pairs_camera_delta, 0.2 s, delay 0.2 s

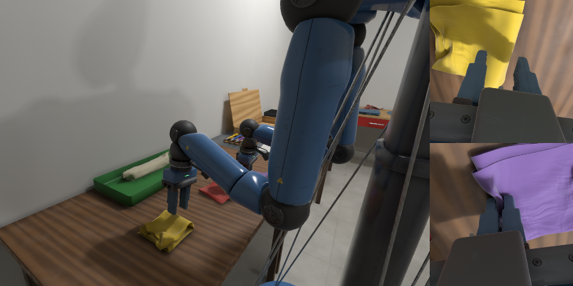R 137 147 957, 2 91 42, 52 -36 77, 9. L -110 190 671, -11 97 22, 60 -11 79, 36. Base. Camera 456, 4 -95 -32

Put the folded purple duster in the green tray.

R: position x=+2 y=-26 z=+1 rotation rx=+0.2 ry=-0.3 rz=+2.2 grip=-4 | L: position x=+0 y=+0 z=+0 | base forward=+0 left=+0 turn_left=+0.0
